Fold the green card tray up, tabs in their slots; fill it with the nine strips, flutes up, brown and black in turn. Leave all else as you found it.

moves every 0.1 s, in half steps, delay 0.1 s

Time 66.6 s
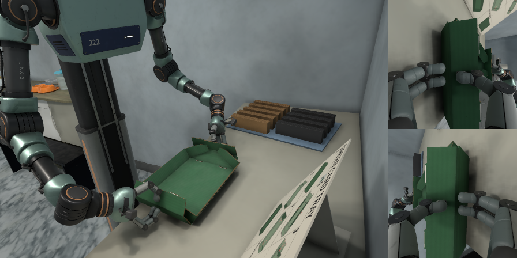C525 R463618389576547545477584450023t500479626i512520629m488520628e366558414 L508618459490548413464416459023t500519627i512479629m488479629e456555551

R514506523475508503500t500491504i500503501 L486506479512492478500t500511503
R509504516465512502500t500494504m500501501 L490504488516490468500t500507503
R506504513461512501500t500496503 L494504491517488465500t500503502
R504504511459510500500t500499502i500499500m500499500 L495504493517490463500t500501500i500501500m500501500
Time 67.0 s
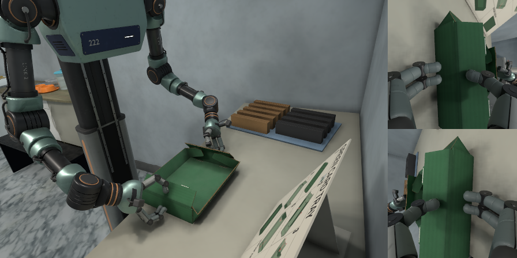C525 R466619393578555531473573437038t500470630i512525630m488525631e363558424 L506619455503555417454427450039t500531630i512475630m488475630e445556548

R504506509459508500500t500501502 L497506493517492463500t500499500
R505508507460504498500t500503499 L497508493515494462500t500497500i500501500m500500501
R505512505458504498500t500508497i500496498m500495498 L497512493513496462500t500493499i500503499m500502499
R505516505458502498500t500512495i500493497m500492497 L497516495513498462500t500489498i500505498m500506498
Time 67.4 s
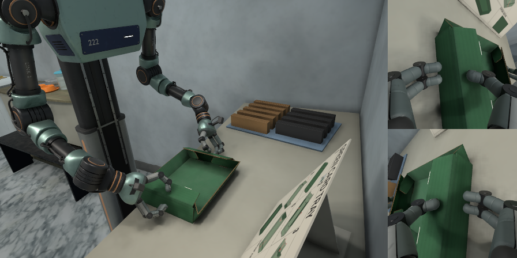C525 R467619394580559511471554421036t500472629i512524630m488524630e362558435 L506619453523559423440446441038t500530628i512476630m488476631e434555543

R503520505458500498500t500516495i500490496m500490496 L499520496516500460500t500485497i500509496m500509496
R500524502467500500500t500515496i500491497m500492497 L498524498514500468500t500484496i500510496m500510496
Rt500514497m500494498 L498526500t500487498i500508497m500508497
Rt500510500i500496500 Li500505499m500506499
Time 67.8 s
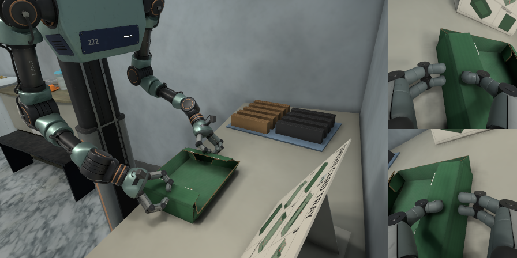C525 R468618395582557495471535411017t500480624i512514626m488514627e363557443 L506618452538556426430465437017t500519623i512485626m488485627e428554539

R494528497497498504500t500496506i500508504m500508504 Lt500504506i500493504m500493504
Rt500494508m500510505 Lt500506508i500491505
Rt500493509m500508504 Lt500507509
Rt500496508m500503501 Lt500505508
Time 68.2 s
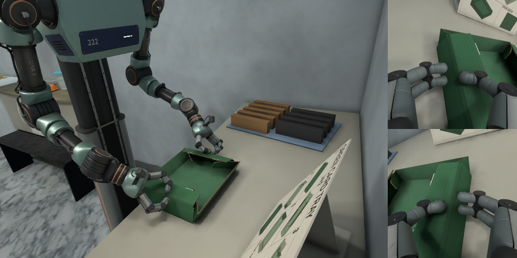C525 R468619394582557495471534410024t500478625i512519630m488520630e362557442 L506619452538557427430465437023t500521626i512481630m488482630e428554539

Rt500497508i500501501 Lt500504507
Rt500497508 Lt500504507
hold
Rt500498507 Lt500503506
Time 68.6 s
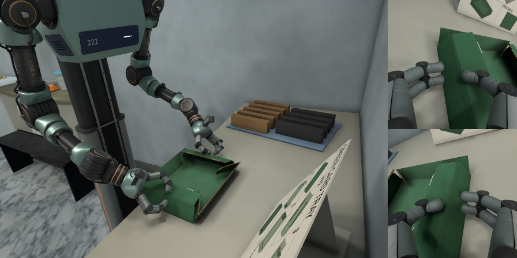C525 R467618394582557495471534410027t500477629i512521631m488521631e362557442 L506619453538557427430465437026t500523629i512479631m488480630e428554540

Rt500499506
hold
Rt500500505
Rt500501505 Lt500502505
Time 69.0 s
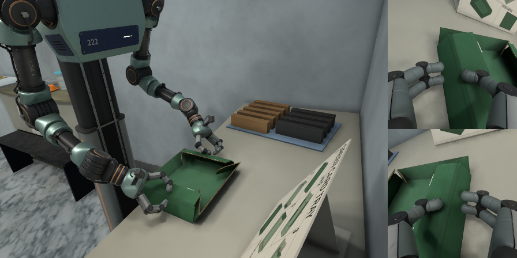C525 R467618394582557496472534411029t500476631i512521631m488521631e362557442 L505619453537557427430465438027t500523630i512479631m488480630e428554540

Rt500501504
Rt500502504 Lt500501504
Rt500502503
Rt500503503 Lt500500503
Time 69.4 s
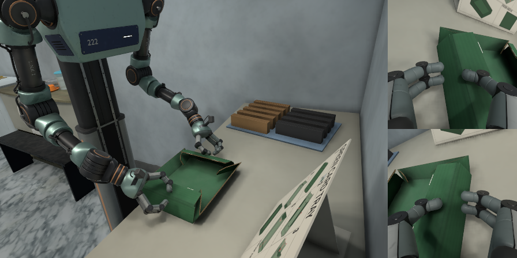C525 R467618394582557496472535411029t500475631i512521631m488521631e362557442 L505619453537557427430465438028t500524631i512479631m488480630e428554540

Rt500504502
Lt500499503
R503520494t500503502i500501500m500501500 L507514495t500500503i500498500m500498501
R505502485t500503501 L513498494t500500502
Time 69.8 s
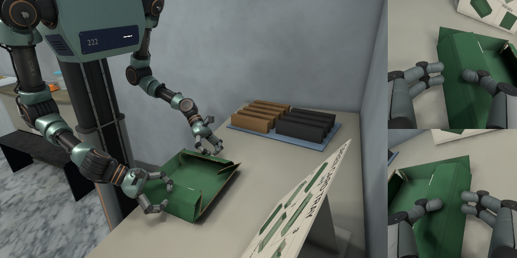C525 R467619395582557496472535411030t500475632i512521631m488521631e362557442 L505619453537557427430465438028t500524631i512479631m488480630e428554540

R504478476497500506500t500502499i500503500m500503500 L517480495506502499500t500502501i500497500m500496500
R500466480497498514500i500503500 L512464500514504503500t500502500
R492460488496494522500t500497499i500504500m500504500 L504460509521504506500t500505499i500496500m500496500
R489460492497494526500t500496499 L501460515525504509500i500497500
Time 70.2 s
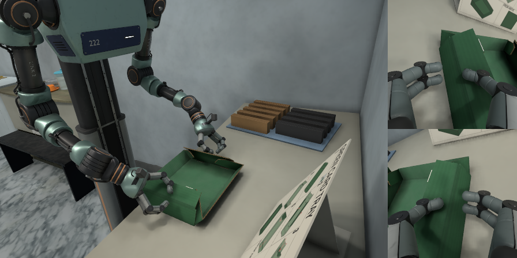C525 R468615391578563497470532410030t500477632i512524631m488524631e362557440 L508615452535562430429468437033t500526632i512476631m488476631e428554540

R489464494499494528500t500494499i500504500m500504500 L503464515527506509500t500506498i500496500m500496500
R491470492499494528500t500494499 L504470513526506511500
R492478490498494530500t500495499 L506480513528506511500
R488488486500494531500t500496500 L509488516528506511500t500502499
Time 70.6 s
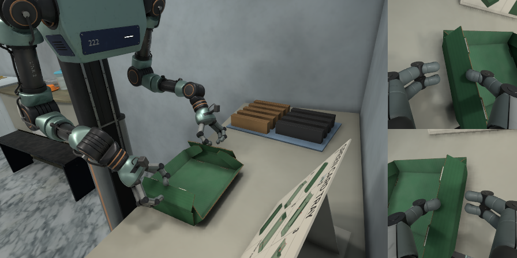C525 R465608389564577499469525408040t500471630i512528631m488528631e366559439 L508608456527577442429475434042t500531630i512472631m488472631e431555537

R485496483500494531500t500500499 L510496520528506511500t500501499
R483504481498494530500 L512504523528506511500t500500499
R485510481498492530500 L510510522526506511500t500498500
R488514486499494526500t500501500 L507514518524506511500
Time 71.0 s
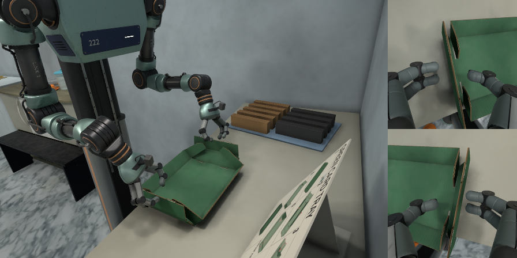C525 R462608386546589501468517407042t500470629i512528631m488528631e374560434 L510608460518589458428483433043t500532629i512472631m488472631e438558533

R491514492500496522500 L506514511520504510500
Lt500499500
L498502502504502501500
hold
